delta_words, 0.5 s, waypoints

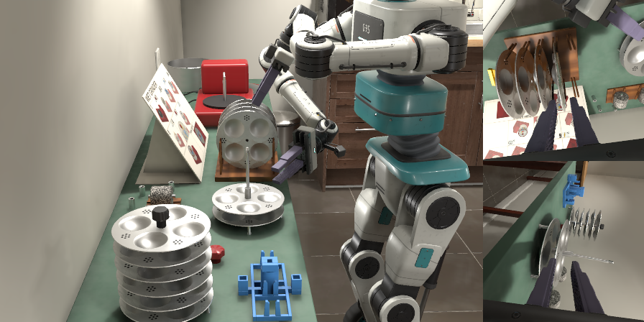R 88 616 1415, -59 17 -79, -10 -98 -14, 27. L 39 463 1602, -49 87 1, -2 0 -100, 24. Base. Camera 1495, -1 38 93, 100 2 0

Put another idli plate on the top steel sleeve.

R up 1 L left 30 down 49 away 5 tipnear 1 tipleft 1 B500500500
